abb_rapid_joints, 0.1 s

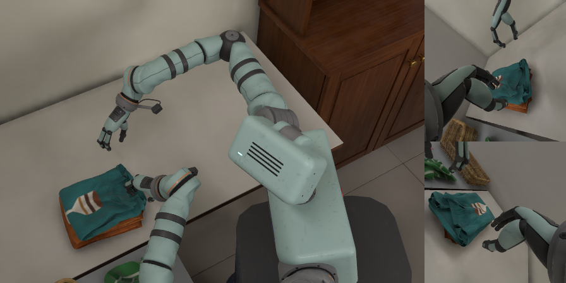R joints 46 93 -27 109 119 -52 -2, 540 -313 158, 13 11 -98, 74 65 17, 35, tips 12 16 105, 18 63 106, 4 63 106. L joints 96 21 -65 111 71 -108 111, 459 -137 157, 18 -10 -98, -86 47 -20, 34, tips 12 -16 104, 18 -63 105, 3 -63 105. Torso joints 148. Base. Camera 329 569 1331, -5 -60 -80, -100 7 1
T_ROB_R: MoveAbsJ [45.8,92.6,-27.3,109.0,118.9,-51.8,-1.7], vmax, fine, tool0;
T_ROB_R: g_MoveTo 34.6;
T_ROB_R: Set_thumb [12.2,16.1,104.8];
T_ROB_R: Set_index [17.6,63.3,105.7];
T_ROB_R: Set_middle [3.6,63.3,105.7];
T_ROB_L: MoveAbsJ [95.7,21.0,-65.3,111.5,71.5,-107.8,110.5], vmax, fine, tool0;
T_ROB_L: g_MoveTo 34.0;
T_ROB_L: Set_thumb [12.3,-16.2,104.2];
T_ROB_L: Set_index [17.8,-62.9,105.2];
T_ROB_L: Set_middle [3.3,-62.8,104.7];
Set_torso [147.5];
Set_base [0.0,0.0,0.0];

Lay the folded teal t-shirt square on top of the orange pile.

T_ROB_R: MoveAbsJ [45.3,92.5,-27.0,109.0,119.2,-51.3,-2.5], vmax, fine, tool0;
T_ROB_R: g_MoveTo 35.2;
T_ROB_R: Set_thumb [12.4,15.6,104.8];
T_ROB_R: Set_index [17.5,63.5,105.7];
T_ROB_R: Set_middle [3.6,63.5,105.6];
T_ROB_L: MoveAbsJ [95.5,20.9,-65.5,111.5,70.9,-107.9,110.9], vmax, fine, tool0;
T_ROB_L: g_MoveTo 34.4;
T_ROB_L: Set_thumb [12.4,-15.8,104.2];
T_ROB_L: Set_index [17.8,-63.0,105.2];
T_ROB_L: Set_middle [3.3,-63.0,104.7];
